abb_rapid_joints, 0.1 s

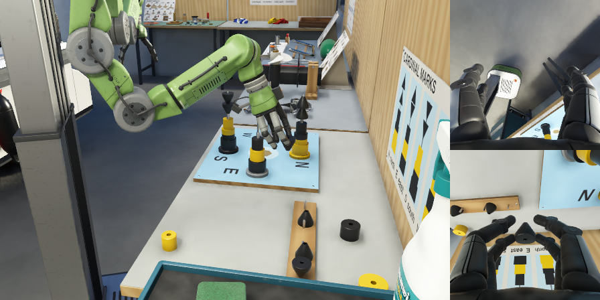R joints -6 -11 27 103 126 120 78, 508 -208 184, 39 -19 -90, 44 90 0, 27, tips 18 -22 146, 18 22 147, -18 24 147, -18 -24 147. L joints 81 -12 80 46 117 152 -131, 145 623 257, 0 0 -100, 97 23 0, 126, tips 18 74 147, 18 -74 147, -18 -74 147, -18 74 147. Torso joints 803. Base. Camera 158 -1181 598, 18 90 -40, 98 -20 -1
T_ROB_R: MoveAbsJ [-6.2,-11.3,27.2,103.4,125.9,119.9,77.6], vmax, fine, tool0;
T_ROB_R: g_MoveTo 27.3;
T_ROB_R: Set_thumb [18.4,-21.8,146.5];
T_ROB_R: Set_index [18.4,21.6,146.7];
T_ROB_R: Set_middle [-18.4,24.2,147.2];
T_ROB_R: Set_ring [-18.4,-24.4,147.3];
T_ROB_L: MoveAbsJ [81.4,-11.6,79.9,46.2,116.7,152.0,-131.5], vmax, fine, tool0;
T_ROB_L: g_MoveTo 126.1;
T_ROB_L: Set_thumb [18.4,74.0,146.6];
T_ROB_L: Set_index [18.4,-74.1,146.5];
T_ROB_L: Set_middle [-18.4,-74.1,146.5];
T_ROB_L: Set_ring [-18.4,74.1,146.5];
Set_torso [803.1];
Set_base [0.0,0.0,0.0];

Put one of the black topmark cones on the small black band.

T_ROB_R: MoveAbsJ [-10.2,-14.1,34.1,106.0,121.6,129.8,65.8], vmax, fine, tool0;
T_ROB_R: g_MoveTo 27.6;
T_ROB_R: Set_thumb [18.4,-21.9,146.5];
T_ROB_R: Set_index [18.4,21.9,146.3];
T_ROB_R: Set_middle [-18.4,13.8,144.2];
T_ROB_R: Set_ring [-18.4,-14.5,145.2];
Set_base [0.1,0.0,0.0];
